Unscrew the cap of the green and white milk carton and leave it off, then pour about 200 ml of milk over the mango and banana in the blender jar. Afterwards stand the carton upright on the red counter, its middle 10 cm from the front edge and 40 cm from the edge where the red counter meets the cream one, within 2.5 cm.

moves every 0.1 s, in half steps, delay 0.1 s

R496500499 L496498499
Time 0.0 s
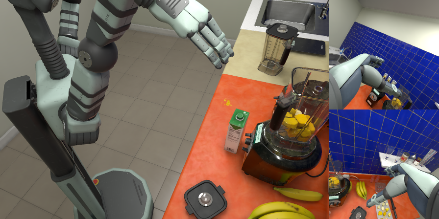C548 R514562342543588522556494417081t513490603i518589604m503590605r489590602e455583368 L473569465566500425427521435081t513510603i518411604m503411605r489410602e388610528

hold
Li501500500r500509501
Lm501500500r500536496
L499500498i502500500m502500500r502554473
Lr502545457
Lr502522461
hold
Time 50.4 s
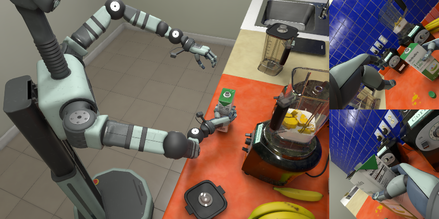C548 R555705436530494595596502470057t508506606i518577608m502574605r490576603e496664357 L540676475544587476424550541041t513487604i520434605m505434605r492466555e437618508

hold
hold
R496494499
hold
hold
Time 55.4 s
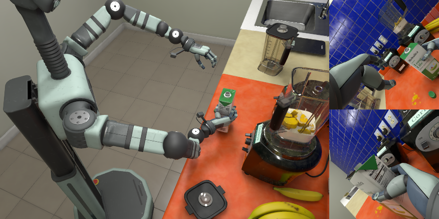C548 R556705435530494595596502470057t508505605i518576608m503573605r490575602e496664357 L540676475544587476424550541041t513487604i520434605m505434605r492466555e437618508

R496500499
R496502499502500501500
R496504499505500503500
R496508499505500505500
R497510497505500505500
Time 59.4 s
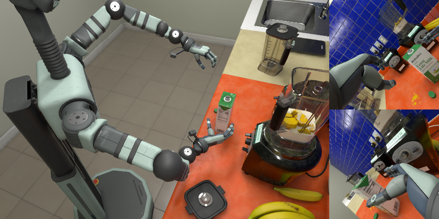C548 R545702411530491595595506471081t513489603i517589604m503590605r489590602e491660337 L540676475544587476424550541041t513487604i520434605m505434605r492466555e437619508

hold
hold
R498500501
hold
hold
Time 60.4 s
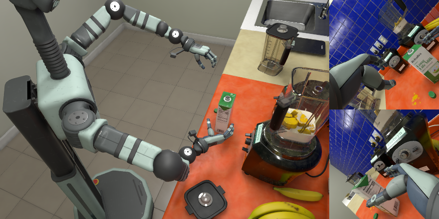C548 R545703411530491595595506471081t513489603i517589604m503590605r489590602e491660337 L540676475544587476424550541041t513487604i520434605m505434605r492466555e437618508

hold
hold
hold
hold
hold
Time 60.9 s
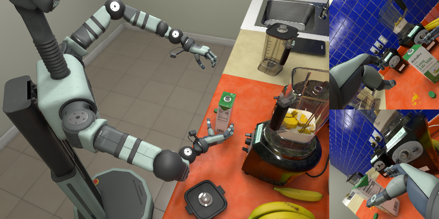C548 R545703411530491595595506471081t513489603i517589604m503590605r489590602e491660337 L540676475544587476424550541041t513487604i520434605m505434605r492466555e437618508

hold
hold
hold
hold
hold
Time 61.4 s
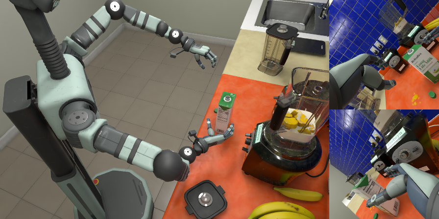C548 R545703411530491595595506471081t513489603i517589604m503590605r489590602e491660337 L540676475544587476424550541041t513487604i520434605m505434605r492466555e437618508

hold
hold
hold
hold
hold
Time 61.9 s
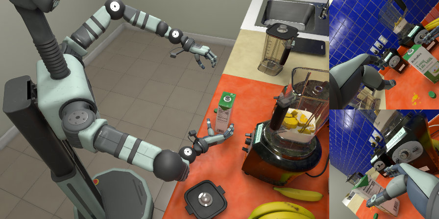C548 R545703411530491595595506471081t513489603i517589604m503590605r489590602e491660337 L540676475544587476424550541041t513487604i520434605m505434605r492466555e437618508

done
